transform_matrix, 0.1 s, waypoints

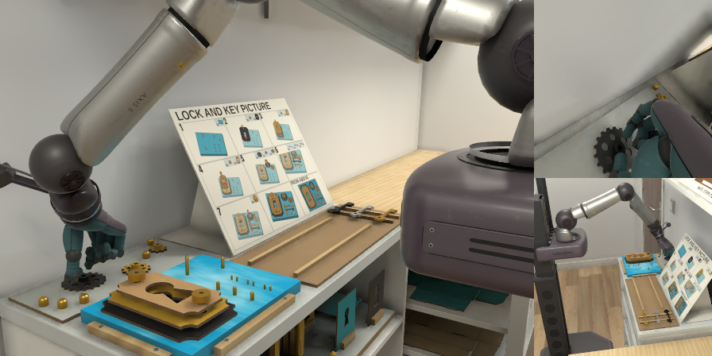R 665 104 19, 12 6 -99, 42 -91 -1, 11, tips 17 28 106, 18 65 108, 6 43 74, -10 40 67, -21 39 60. Base. Camera 7 582 346, 53 -82 -22, -84 -55 0
matrix: 0.899 0.421 0.124 0.665 0.416 -0.907 0.064 0.104 0.139 -0.006 -0.990 0.019; gripper: 0.011; thumb: 0.017 0.028 0.106; index: 0.018 0.065 0.108; middle: 0.006 0.043 0.074; ring: -0.010 0.040 0.067; little: -0.021 0.039 0.060
base: 0.000 0.000 0.000

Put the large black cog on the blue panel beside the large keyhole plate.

matrix: 0.899 0.421 0.124 0.665 0.416 -0.907 0.064 0.104 0.140 -0.006 -0.990 0.005; gripper: 0.005; thumb: 0.018 0.032 0.107; index: 0.019 0.060 0.108; middle: 0.006 0.043 0.075; ring: -0.010 0.040 0.066; little: -0.021 0.039 0.059
